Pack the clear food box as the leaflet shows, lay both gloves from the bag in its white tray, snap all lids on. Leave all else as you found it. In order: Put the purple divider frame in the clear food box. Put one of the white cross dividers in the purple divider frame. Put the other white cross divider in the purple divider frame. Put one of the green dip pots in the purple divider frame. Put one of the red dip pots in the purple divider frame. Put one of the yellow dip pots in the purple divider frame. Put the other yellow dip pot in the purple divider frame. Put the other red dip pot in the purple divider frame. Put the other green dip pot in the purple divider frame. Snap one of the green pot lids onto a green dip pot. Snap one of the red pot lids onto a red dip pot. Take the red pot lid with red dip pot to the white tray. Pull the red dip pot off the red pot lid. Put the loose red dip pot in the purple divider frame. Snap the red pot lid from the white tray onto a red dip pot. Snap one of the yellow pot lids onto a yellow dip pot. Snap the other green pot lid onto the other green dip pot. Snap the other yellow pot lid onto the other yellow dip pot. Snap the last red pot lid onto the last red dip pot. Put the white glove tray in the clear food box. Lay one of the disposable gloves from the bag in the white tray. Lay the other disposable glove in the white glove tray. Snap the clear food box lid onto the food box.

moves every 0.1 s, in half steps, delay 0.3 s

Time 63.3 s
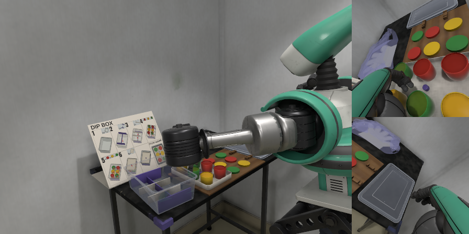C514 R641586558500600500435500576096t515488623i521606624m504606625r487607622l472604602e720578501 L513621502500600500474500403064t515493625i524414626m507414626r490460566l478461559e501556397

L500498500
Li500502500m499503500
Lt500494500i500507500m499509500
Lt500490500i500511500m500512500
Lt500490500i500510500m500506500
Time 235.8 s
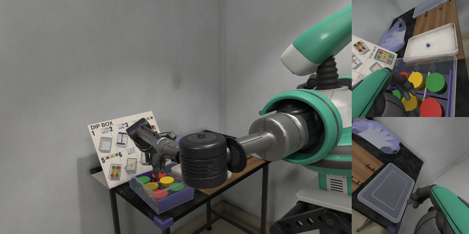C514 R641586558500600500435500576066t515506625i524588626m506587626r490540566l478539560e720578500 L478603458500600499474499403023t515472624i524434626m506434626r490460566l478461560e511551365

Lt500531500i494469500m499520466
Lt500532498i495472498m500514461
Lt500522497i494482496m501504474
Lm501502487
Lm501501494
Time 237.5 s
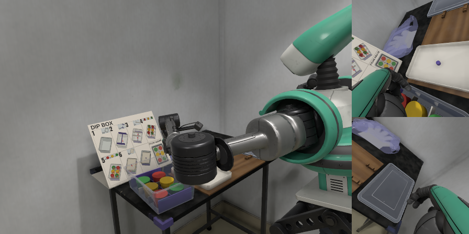C514 R641586558500600500435500576066t515506625i524588626m506587626r490540566l478539560e720578501 L498603481500600499498499400035t515489625i515420625m506457574r490460566l478461560e506554375

L561528574501482501500t501491498i501513497m500500499r500500499l501500499
L553550562500488500500t500498500i500503500m500499500r500499500l501500500
L537558545t500494499i500505499r500500499
L523550525t499501501i499495501m500500501r500500501
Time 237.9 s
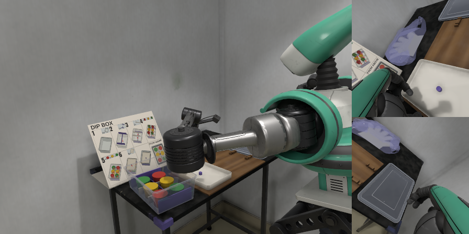C514 R641586558500600500435500576066t515506625i524588626m506587626r490540566l478539560e720578501 L513603499500600500517500401020t515478625i515429625m506457574r490460566l478461560e501556392

L511528509t500501500
hold
L500500500t500501500
hold
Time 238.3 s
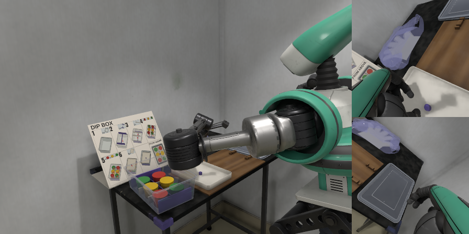C514 R641586559500600500435500576066t515506625i524588626m506587626r490540566l478539560e720578501 L522613509500600499522499402012t515473624i516435625m506456574r490460566l479461559e501561405

L499508501
L494532500503498500500
L493554498
L495562497e503516500
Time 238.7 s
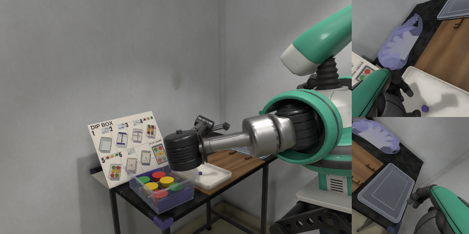C514 R641586558500600500435500576066t515506625i524588626m506587626r490540566l478539560e720578501 L523615510500600500522500402015t515475624i515432625m506456575r490460567l479461560e501562405

L497556500
L499538501
L500522500
hold
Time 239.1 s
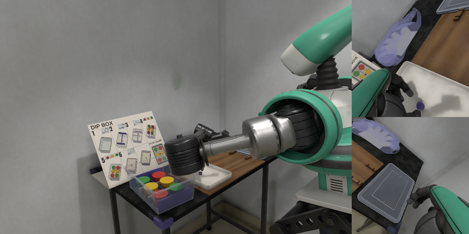C514 R641586558500600500435500576066t515506625i524588626m506587626r490540566l478539560e720579501 L522623510500600501523500403016t515475624i515432625m506456575r490460567l479461560e502565405

L500502497
hold
hold
Lt500496500i500503500
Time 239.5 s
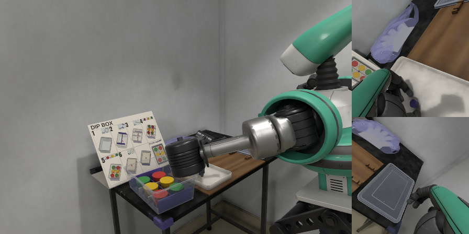C514 R642586558500600500435500576066t515506625i524588626m506587626r490540566l478539560e720579501 L521631510500600501523501403016t515475624i515432625m506456575r490460567l479461560e502567405

Lt500491500i500509500
Lt500497500i500504500
Lt501492498i501509498m500500498r500500498l500499499
Lt502485495i503515495m500500497r500500497l500500497
Lt502482494i503517494m500500497r500500497
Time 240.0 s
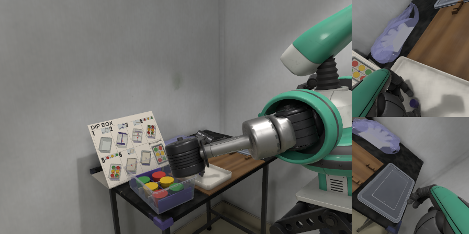C514 R642586558500600500435500576066t515506625i524588626m506587626r490540566l478539560e720579501 L521631510500600501523501403011t515471624i515434626m506457574r490460567l479461560e502567405

L500498500t501485495m500500497r500500497l501500497
L499486501m500500497r500500497
L500472503m500500497r500500497l501499498
L500456503m500500497r500500497l500500498
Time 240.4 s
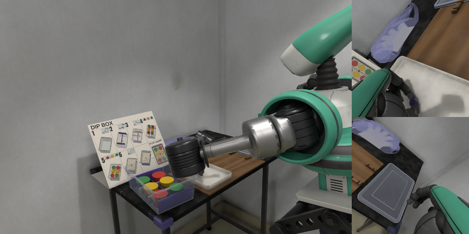C514 R641586558500600500435500576066t515506625i524588626m506587626r490540566l478539560e720579501 L521631510500600501523501403002t515466623i516441624m506457572r490460564l479461558e502567405

L500444500
L500430500m500500497r500499497l500500498
L500420500
L497414497t502486495m500500497l500499498e495464497
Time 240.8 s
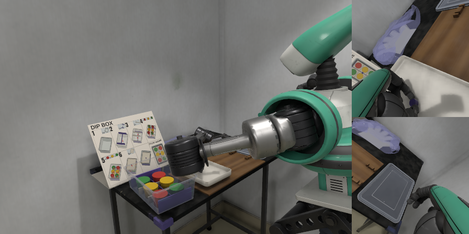C514 R641586558500600500435500576066t515506625i524588626m506587626r490540566l478539560e720579501 L521626510500600501523501403002t515465623i516441624m506456568r490460560l479460554e502565405

L485420489m500499498r499499498e496464487
L461444471500504500500e499474463
L440472454500506500500e503486446
L431492447499506499500m500499499r500498499l500499499e505490437
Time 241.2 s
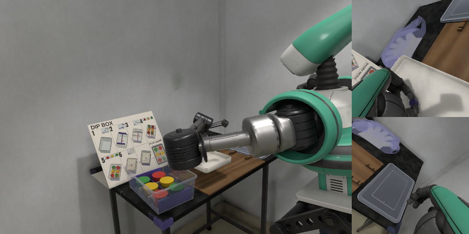C514 R641586558500600500435500576066t515506625i524588626m506587626r490540566l478539560e720579501 L521612510500600501523501403002t515465623i516441624m506456565r491459558l479460553e501559404

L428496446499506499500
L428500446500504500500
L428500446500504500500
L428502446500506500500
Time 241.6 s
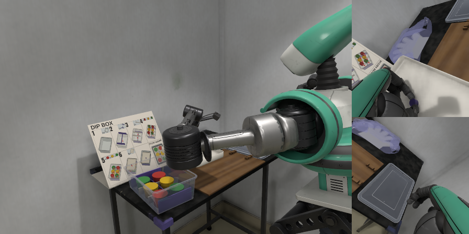C514 R641586558500600500435500576066t515506625i524588626m506587626r490540566l478539560e720578500 L510602501500600501519501402002t515465623i516441624m506455563r490458556l478459551e501555393

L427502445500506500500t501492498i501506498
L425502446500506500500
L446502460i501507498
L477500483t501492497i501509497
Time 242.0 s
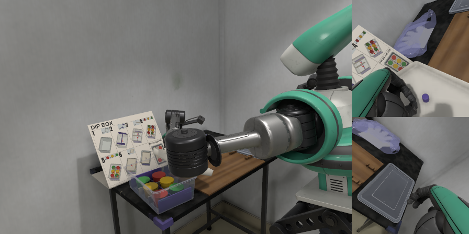C514 R642586558500600500435500576066t515506625i524588626m506587626r490540566l478539560e720579501 L494602490500600501515501401000t516458621i517448622m506455563r490457556l478459551e503554382

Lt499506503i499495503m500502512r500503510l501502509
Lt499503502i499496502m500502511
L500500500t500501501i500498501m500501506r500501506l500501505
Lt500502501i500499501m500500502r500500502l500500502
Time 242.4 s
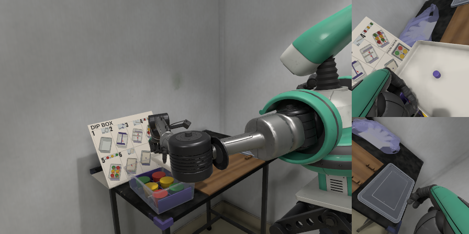C514 R641586558500600500435500576066t515506625i524588626m506587626r490540566l478539560e720579501 L483602482500600501513501401000t516458622i517447623m506455563r490457556l478459551e505554377

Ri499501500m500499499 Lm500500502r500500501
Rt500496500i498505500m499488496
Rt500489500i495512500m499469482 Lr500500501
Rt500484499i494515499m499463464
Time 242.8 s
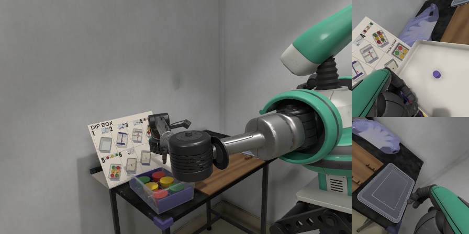C514 R641586558500600500435500576066t515506625i524588626m506587626r490540566l478539560e720579501 L483602482500600501513501401000t515461624i516444625m507457572r490460565l479461558e505554377

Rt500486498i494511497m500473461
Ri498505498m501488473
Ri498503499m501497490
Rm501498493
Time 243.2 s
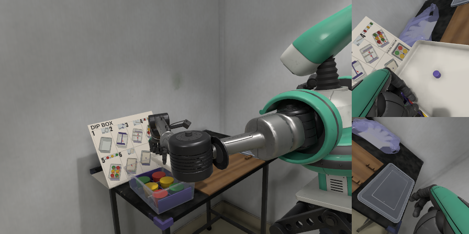C514 R641586558500600500435500576068t515495625i519600626m505555605r490540566l478539560e720579501 L483602482500600501513501401000t515463624i516443626m507457575r490460566l479461559e505554377

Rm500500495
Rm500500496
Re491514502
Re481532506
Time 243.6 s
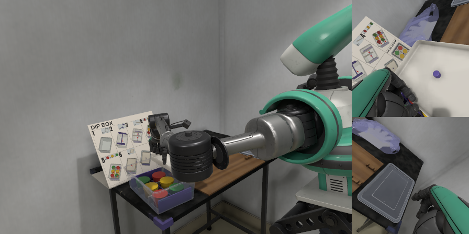C514 R641586558500600500435500576071t515488623i516604624m506544578r490540566l478539560e720579501 L483602482500600501513501401000t515463624i516443626m507457575r490460566l479461559e505554377

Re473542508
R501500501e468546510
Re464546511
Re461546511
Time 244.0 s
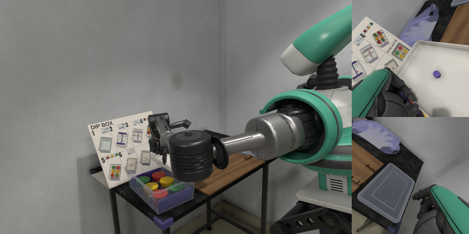C514 R641586558500600501435500576072t515488623i515605624m506544575r490540566l478539560e718582501 L483602482500600501513501401000t515463624i516443626m507457575r490460566l479461559e505554377

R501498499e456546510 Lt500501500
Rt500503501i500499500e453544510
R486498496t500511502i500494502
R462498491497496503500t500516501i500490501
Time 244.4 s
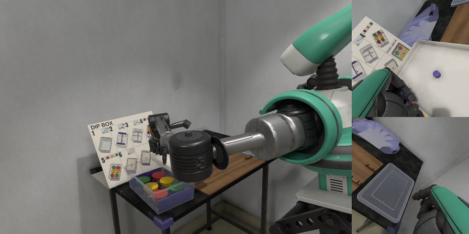C514 R641586559500600500435500576072t515488623i515605624m506544575r490540566l478539560e711592503 L483602482500600501513501401000t515463624i516443626m507457575r490460566l479461559e505554377

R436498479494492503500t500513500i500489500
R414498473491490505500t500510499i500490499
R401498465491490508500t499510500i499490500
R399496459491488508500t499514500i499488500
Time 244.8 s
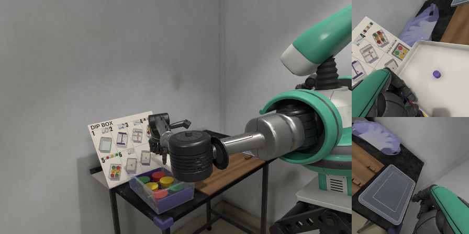C514 R638586558499600499434500575058t515498625i516598626m506544575r490540566l478539560e704596507 L483602482500600501513501401000t515463624i516443626m507457575r490460566l479461559e505554377

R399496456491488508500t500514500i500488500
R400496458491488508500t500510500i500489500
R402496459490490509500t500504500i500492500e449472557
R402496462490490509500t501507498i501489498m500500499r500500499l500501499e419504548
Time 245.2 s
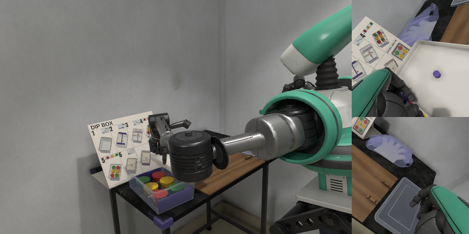C514 R617586551496600493428502570036t515513624i515583626m506544575r490540566l478539560e702587519 L483602482500600501513501401000t515464624i516443626m507457575r490460566l479461559e505554377

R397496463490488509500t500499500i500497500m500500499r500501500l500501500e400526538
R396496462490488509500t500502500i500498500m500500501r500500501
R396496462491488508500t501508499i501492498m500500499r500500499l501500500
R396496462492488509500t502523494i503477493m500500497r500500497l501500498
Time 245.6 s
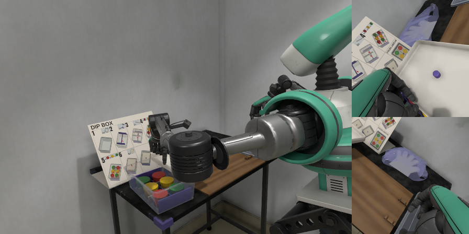C514 R596585542493599486423503564019t515523624i515570625m506544574r490540566l478539559e691581531 L483602482500600501513501401000t515464624i516443626m507457575r490460566l479461559e505554377

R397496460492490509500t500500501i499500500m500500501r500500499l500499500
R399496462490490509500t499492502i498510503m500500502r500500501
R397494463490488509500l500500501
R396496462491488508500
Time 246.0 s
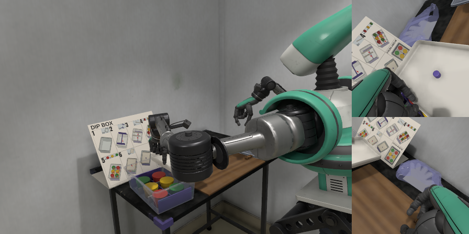C514 R573585535490597479417503556003t516533622i517558622m506544573r490540565l479539559e669586537 L483602482500600501513501401000t515464624i516443626m507457575r490460566l479461559e505554377

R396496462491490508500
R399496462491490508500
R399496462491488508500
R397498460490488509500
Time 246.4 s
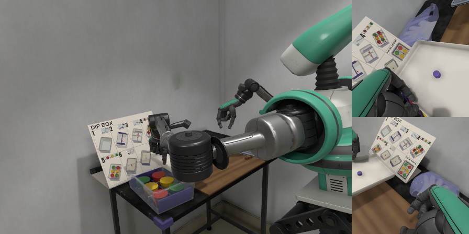C514 R554584528487595472413503550014t515526624i515567625m506544574r490540566l478539559e648587536 L483602482500600501513501401000t515464624i516443626m507457575r490460566l479461559e505554377

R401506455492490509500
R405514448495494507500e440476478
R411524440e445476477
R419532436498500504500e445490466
